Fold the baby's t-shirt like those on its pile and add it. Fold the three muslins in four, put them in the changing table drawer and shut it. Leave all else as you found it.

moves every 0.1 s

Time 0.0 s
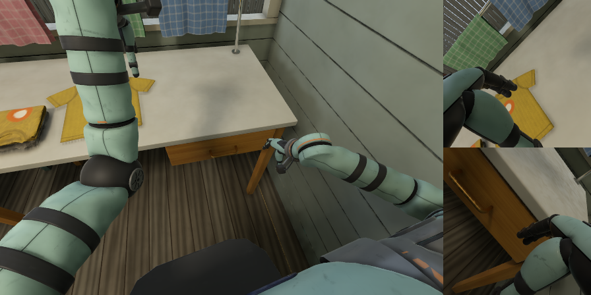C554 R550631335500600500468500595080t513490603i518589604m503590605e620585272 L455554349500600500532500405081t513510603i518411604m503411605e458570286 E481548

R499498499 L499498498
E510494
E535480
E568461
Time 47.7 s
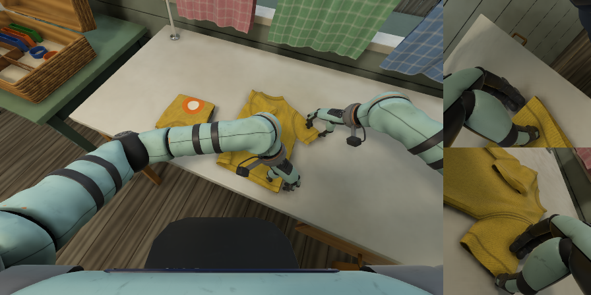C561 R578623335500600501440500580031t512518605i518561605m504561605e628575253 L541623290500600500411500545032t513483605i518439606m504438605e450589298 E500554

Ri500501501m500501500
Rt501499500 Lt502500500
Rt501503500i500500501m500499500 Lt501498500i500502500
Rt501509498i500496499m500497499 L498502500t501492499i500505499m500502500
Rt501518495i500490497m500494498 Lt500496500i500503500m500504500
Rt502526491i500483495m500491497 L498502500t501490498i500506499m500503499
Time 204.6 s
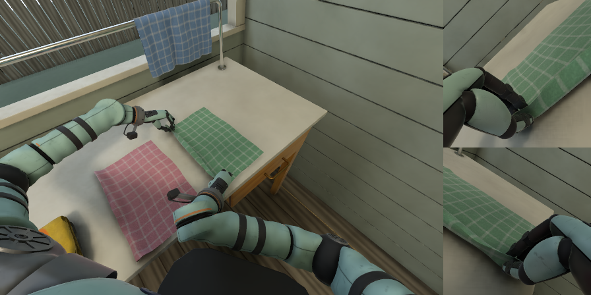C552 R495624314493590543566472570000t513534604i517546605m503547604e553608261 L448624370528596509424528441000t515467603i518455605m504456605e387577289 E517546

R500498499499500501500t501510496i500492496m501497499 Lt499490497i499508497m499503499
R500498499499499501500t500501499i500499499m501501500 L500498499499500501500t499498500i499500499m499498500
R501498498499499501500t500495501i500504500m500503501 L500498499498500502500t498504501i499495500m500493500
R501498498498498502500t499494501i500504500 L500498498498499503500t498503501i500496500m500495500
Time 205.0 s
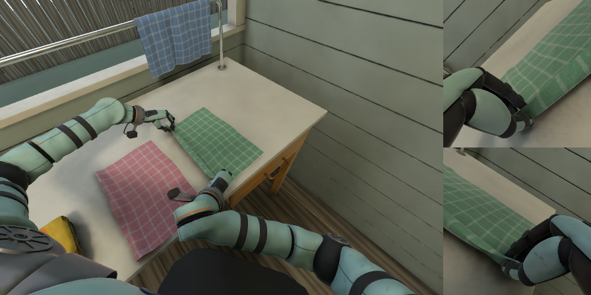C552 R495624314492591541566474571002t513533604i518547605m504548605e554608261 L448624370527596507424525441002t514468604i518453605m503453605e387576290 E517546

R499498497497498502500t499490501i500509500m500506501 L500497498498499503500t498509501i500491500m500492500
R498498497497497502500t500496500i500504500m500502500e504495507 L499497497498499503500t499503500i500497500m500498500
R497498496498496503500t500494500i500506500m500506500 L497498496498498503500t500507500i500494500m500494500
R497498496498496503500t500498500i500502500m500502500e506493509 L497497495498498503500t500502500i500499500m500499500
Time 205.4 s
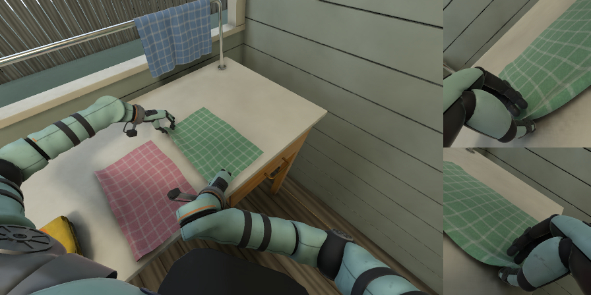C552 R494623313487592537563479575016t512525604i518554605m503553605e556607263 L447624370522597504424520438014t512474605i518447605m503447605e386573291 E517546

R494498494497495503500t500495500i500505500m500506500e504493508 L494497493498499503500t500506500i500494500m500494500
R491497491496493503500t500498500i500502500m500502500e503494506 L491497490498498502500t500502500i500498500m500498500
R488497487497490502500t500495500i500504500m500505500 L488497487498497502500t500505500i500495500m500494500
R487497486498489501500t500498500i500502500m500502500e502497504 L486497487498497502500t500502500i500499500m500498500e490486492
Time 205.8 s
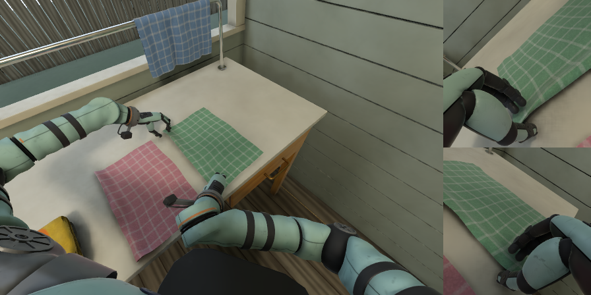C552 R489623309479593530553485583026t512520604i518559605m503559605e557604266 L442623365518598502426515435025t512479605i518442605m503441605e383569288 E517546

R492495491500490500500t500496500i500504500m500504500e503499502 L490496492499497501500t500505500i500496500m500496500
R499492496502492500500i500502500m500502500e506499501 L496493497500497500500t500502500i500499500m500499500
R505489497502494499500t500496500i500503500m500503500e508501499 L499489500501496499500t501504500i500496500m500496500
R508486497502494499500e507503497 L499485501502495499500t501502500i500498500m500498500
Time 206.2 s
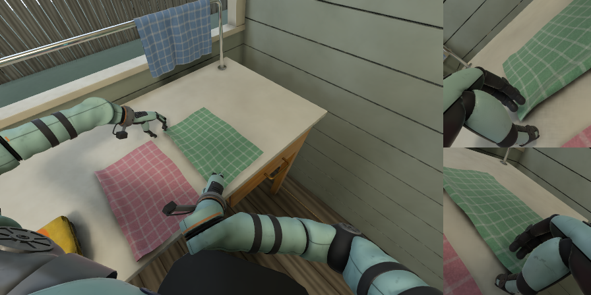C552 R489620307476593529543483589033t512517604i518562605m503562605e560605266 L440620364518598503430515430032t513483605i518438605m503438605e380564286 E517546

R510481497503495499500t501497500i500503500m500503500e508502498 L499481500502495498500t500503500i500496500m500497500
R512478497504496499500e509498501 L499477500503495497500t500502500i500498500
R514478498504497498500t500498500i500502500m500502500e510497502 L500476501504495497500t500503500i500498500m500498500
R516478499504498498500e510498502 L500477501504495497500
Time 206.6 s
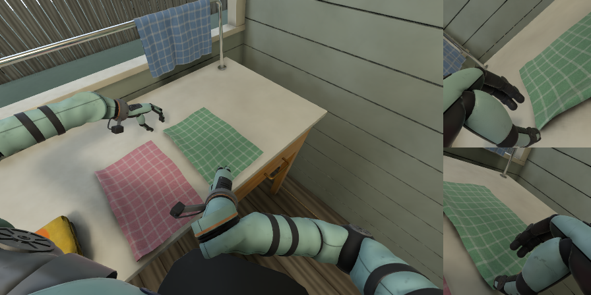C552 R494611307477592533537478590038t513514604i518565605m503565605e564605265 L439611366522597510436522426037t513486605i518436605m503436605e378557284 E517546

R515481499503499498500m500501500e508498501 L500480500503495497500i500499500m500499500
R512485500503500499500t500499500 L500484500503496497500
R507491500 L500490500
hold
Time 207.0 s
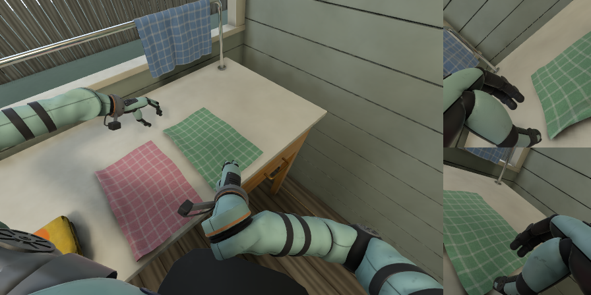C552 R498606307477591535537474589039t513513604i518565605m503565605e567604265 L439606366524596514440526424039t513486605i518435605m503435605e377553283 E517546

hold
hold
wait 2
R501499498 L502498498
hold
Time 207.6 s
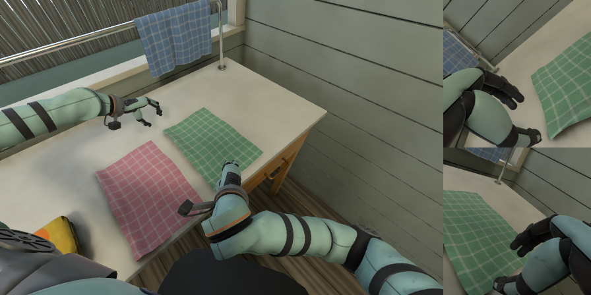C552 R498606307477591535537474589039t513513604i518565605m503565605e567605265 L439606366524596514440526424039t513487605i518435605m503435605e377553283 E517546

hold
hold
R507494503 L506494500
R515489508501499499500i500501500 L513489502501499499500i500499500m500499500
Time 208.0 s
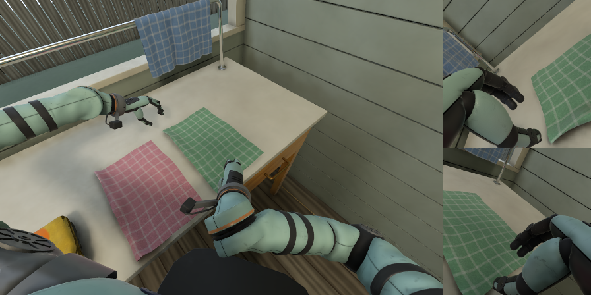C552 R500605308477591535536474590039t513513604i518565605m503565605e568604266 L441605367525596514441526424039t513487605i518435605m503435605e378553283 E517546

R522485512502499499500 L520484504501498499500
R527481516502499499500e527483511 L525480506502498499500
R531478519502499500500e532478512 L528478507502498498500
R533477520503499500500m500501500e535475509 L530476508502498498500t500501500
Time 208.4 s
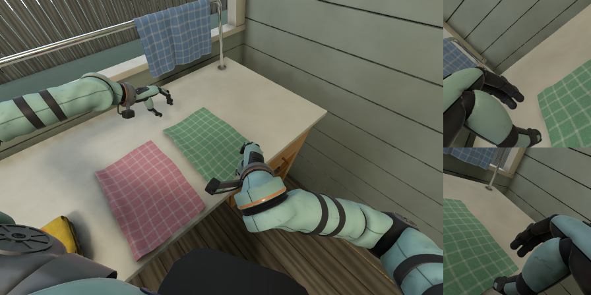C552 R512597316478590538534471589039t513513604i518566605m503565605e579597269 L452597370526595517444529423040t513487605i518434605m503434605e380552288 E517546

R533476520503499499500e535474506 L531476507502498498500
R534475520503498499500e535473503 L531476507502497498500
R534476520503498499500e534473500 L531476507502497498500
R534476520503499499500t500499500e532474498 L531476507502498497500
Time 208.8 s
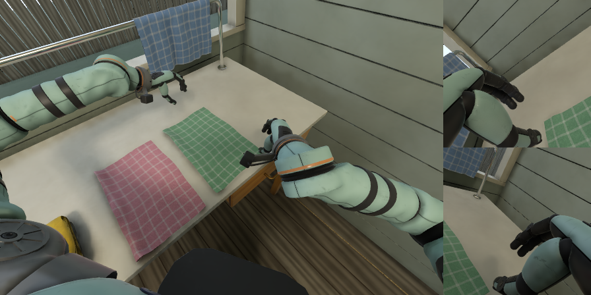C552 R527587326478589541532467589040t513513604i518566605m503566605e595586271 L465587374528594520448533421040t513487605i518434605m503434605e385555296 E517546

R534476521502499499500e530475495 L531475508502498497500
R533476521502499499500e527476493 L530476508502498498500
R533476520503499499500 L530476507502498498500
R534476520503499499500i500501500 L531476507502497498500i500499500m500499500
